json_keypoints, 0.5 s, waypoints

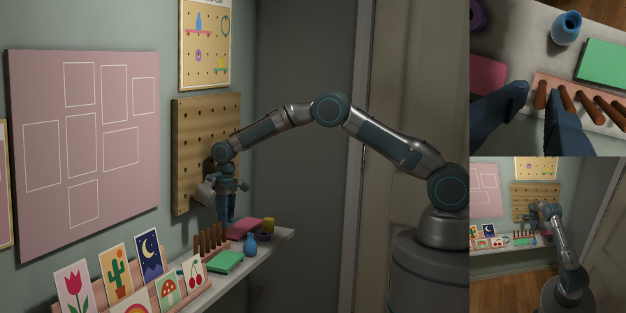R 676 261 95, 0 0 -100, -24 97 0, 27. Base. Camera -457 1544 665, 63 -75 -19, -76 -65 2
{"arm": {"points": [676.9, 261.1, 215.3, 682.0, 238.6, 95.3, 670.7, 284.0, 95.4]}, "base": [0.0, 0.0, 0.000]}

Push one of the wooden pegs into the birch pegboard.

{"arm": {"points": [677.2, 259.3, 194.3, 682.5, 236.9, 74.3, 671.2, 282.3, 74.4]}, "base": [0.1, -0.1, 0.000]}
